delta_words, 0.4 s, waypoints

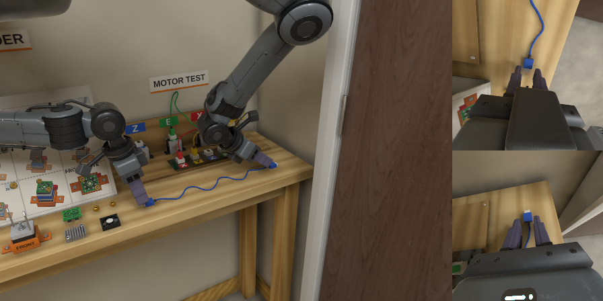R 99 444 846, 68 64 37, 49 0 -87, 27. L -223 445 672, 19 98 9, 48 -1 -88, 27. Base. Camera 479, -1 44 90, 100 2 0

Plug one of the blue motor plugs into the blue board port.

R right 18 down 14 away 11 tipaway 2 ccw 1 tipright 4 L left 3 down 21 near 1 tipaway 0 B500500500
